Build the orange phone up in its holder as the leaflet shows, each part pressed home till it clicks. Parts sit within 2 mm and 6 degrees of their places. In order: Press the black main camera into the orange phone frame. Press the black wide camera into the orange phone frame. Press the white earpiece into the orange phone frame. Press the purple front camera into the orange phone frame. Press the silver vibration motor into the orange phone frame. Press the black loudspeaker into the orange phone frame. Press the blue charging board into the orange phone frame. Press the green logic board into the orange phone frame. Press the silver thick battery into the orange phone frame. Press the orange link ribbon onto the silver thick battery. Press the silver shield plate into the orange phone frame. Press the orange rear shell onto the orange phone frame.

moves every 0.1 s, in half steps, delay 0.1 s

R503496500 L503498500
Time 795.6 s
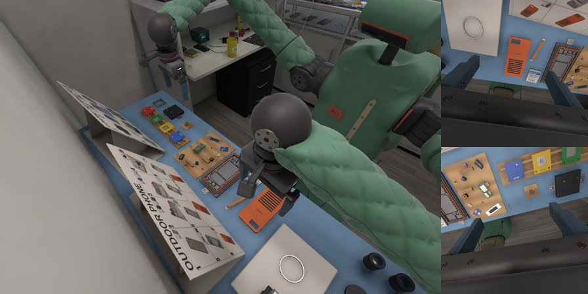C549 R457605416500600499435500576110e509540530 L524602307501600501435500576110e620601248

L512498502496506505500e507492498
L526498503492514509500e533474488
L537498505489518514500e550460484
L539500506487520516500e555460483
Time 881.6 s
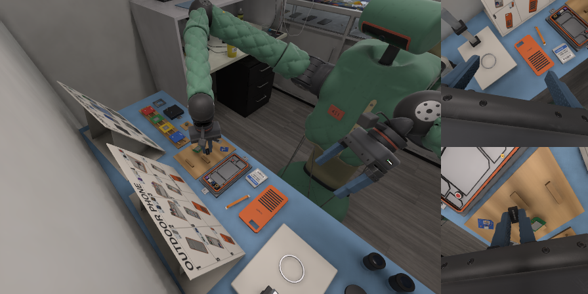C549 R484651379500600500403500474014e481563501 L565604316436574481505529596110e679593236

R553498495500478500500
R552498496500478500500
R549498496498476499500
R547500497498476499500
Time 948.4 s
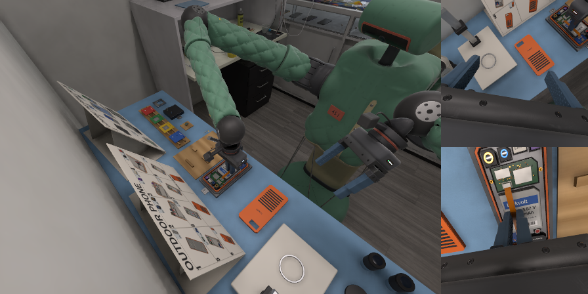C549 R506658360500600500432500573008e476563476 L565604316436574481505529596110e679593236

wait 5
R500500503
hold
hold
R500498503
R502494501
R502490501e495508493
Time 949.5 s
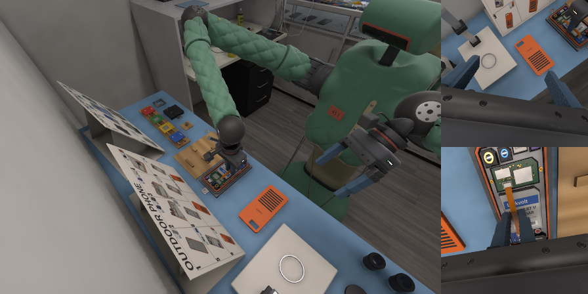C549 R506658360500600500432500573015e476562476 L565604316436574481505529596110e679593236

R502488501
hold
hold
R502496501500500500497
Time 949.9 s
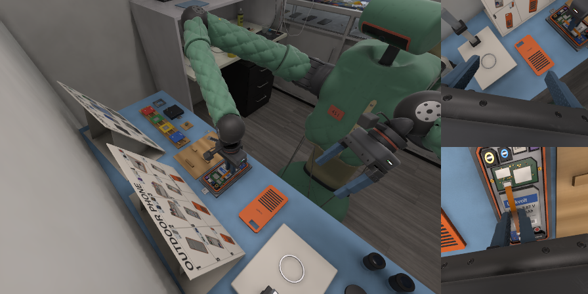C549 R506656360500600500432500573015e476563476 L565604316436574481505529596110e679593236

hold
hold
hold
R502496501499500502497
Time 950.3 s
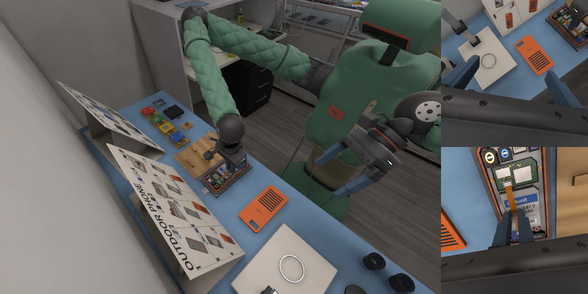C549 R506656360500600500432500573012e476563476 L565604316436574481505529596110e679593236

hold
R502498501500500500500
hold
R502498501500500500497
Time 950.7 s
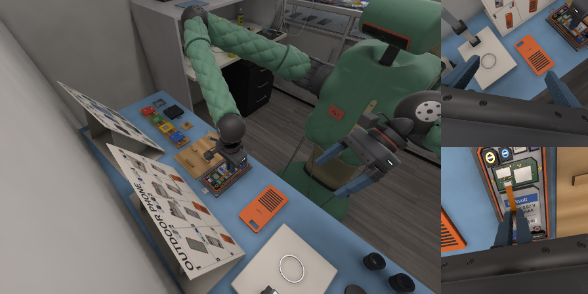C549 R506656360500600499432500573008e476562476 L565604316436574481505529596110e679593236

hold
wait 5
R500500500
R500502500
hold
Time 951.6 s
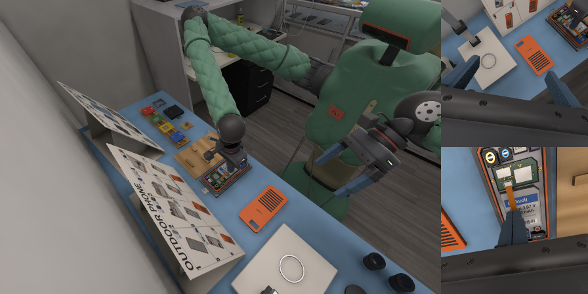C549 R506656360500600499432500573000e476562476 L565604316436574481505529596110e679593236

R502500501
hold
R500500503
R500500503
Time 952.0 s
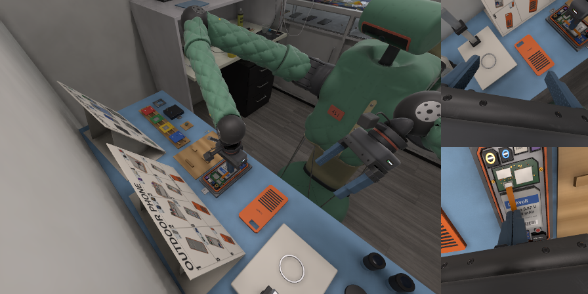C549 R506657360500600499432500573000e476563476 L565604316436574481505529596110e679593236

R500502503
hold
R500502503
R500504503
